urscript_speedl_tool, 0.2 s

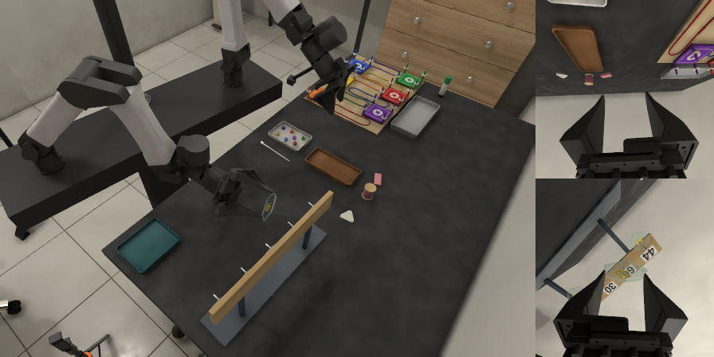R 6 671 492, 83 6 -55, 40 -75 53, 65. L 213 636 828, 62 70 -35, 49 0 87, 69. Camera 1547, 2 76 65, 100 -2 0

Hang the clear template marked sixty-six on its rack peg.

speedl(in_tool([-0.017, -0.011, 0.015, 0.24, -0.47, 0.46]), a=5) # right
rq_move(51) # right
speedl(in_tool([0.000, 0.000, 0.000, 0.00, 0.00, 0.00]), a=5) # left
rq_move(21) # left
